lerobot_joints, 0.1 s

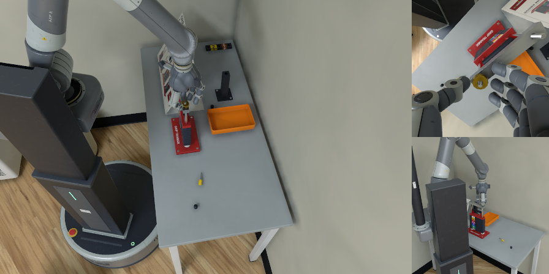R joints 74 15 0 127 -11 45 -60, 177 -394 1063, 0 0 -100, 91 -42 0, 35, tips 0 -30 176, 30 28 178, 0 28 178, -30 28 178. Torso joints 874. Base. Camera -561 -576 1981, 54 7 -84, 17 -99 3
{"j1.pos": 73.9, "j2.pos": 14.6, "j3.pos": 0.3, "j4.pos": 127.0, "j5.pos": -11.5, "j6.pos": 44.6, "j7.pos": -60.2, "grip.pos": 23, "thumb_x.pos": 0.0, "thumb_y.pos": -30.0, "thumb_z.pos": 175.7, "index_x.pos": 30.3, "index_y.pos": 27.8, "index_z.pos": 178.1, "middle_x.pos": 0.0, "middle_y.pos": 28.3, "middle_z.pos": 177.7, "ring_x.pos": -30.3, "ring_y.pos": 27.5, "ring_z.pos": 178.0, "t1.pos": 873.6, "forward.pos": 0.0, "left.pos": 0.0, "turn_left.pos": 0.0}

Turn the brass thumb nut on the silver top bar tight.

{"j1.pos": 77.3, "j2.pos": 15.0, "j3.pos": 4.0, "j4.pos": 126.8, "j5.pos": -13.0, "j6.pos": 44.6, "j7.pos": -81.3, "grip.pos": 20, "thumb_x.pos": 0.0, "thumb_y.pos": -25.0, "thumb_z.pos": 175.7, "index_x.pos": 30.3, "index_y.pos": 22.8, "index_z.pos": 178.1, "middle_x.pos": 0.0, "middle_y.pos": 24.4, "middle_z.pos": 177.7, "ring_x.pos": -30.3, "ring_y.pos": 22.5, "ring_z.pos": 178.0, "t1.pos": 873.6, "forward.pos": 0.0, "left.pos": 0.0, "turn_left.pos": 0.0}
